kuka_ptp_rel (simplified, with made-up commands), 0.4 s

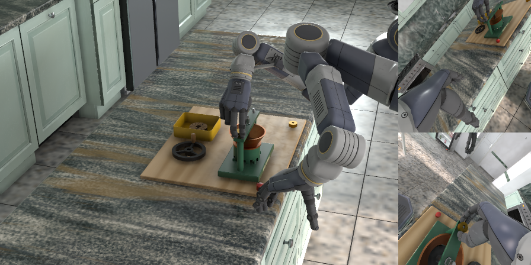R joints 17 42 -14 81 50 -109 -64, 509 -151 1041, -1 0 -100, 16 99 0, 23, tips 15 29 124, 24 66 125, 6 70 125, -10 40 66, -22 39 59. L joints -21 100 102 122 -66 -101 -135, 369 290 1084, 0 0 -100, -82 57 0, 96, tips 15 12 123, 21 -105 124, 4 -106 125, -13 -107 122, -28 -104 102. Torso joints 697. Base. Camera 384 1392 1865, 14 -87 -47, -99 -14 -3

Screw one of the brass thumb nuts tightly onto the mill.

R: PTP_REL {A1 -1.31, A2 -12.11, A3 0.04, A4 19.91, A5 -19.74, A6 12.40, A7 37.19}
R: GRIP(6.8)
R: SET_thumb({thumb_x 1.2, thumb_y 5.4, thumb_z -2.1})
R: SET_index({index_x -0.6, index_y -0.1, index_z -0.6})
R: SET_middle({middle_x 0.5, middle_y -4.9, middle_z -1.0})
R: SET_ring({ring_x 0.1, ring_y -0.1, ring_z -2.5})
R: SET_little({little_x 0.7, little_y 1.0, little_z -3.0})
L: PTP_REL {A1 0.00, A2 0.01, A3 -0.02, A4 -0.06, A5 -0.02, A6 0.02, A7 0.06}
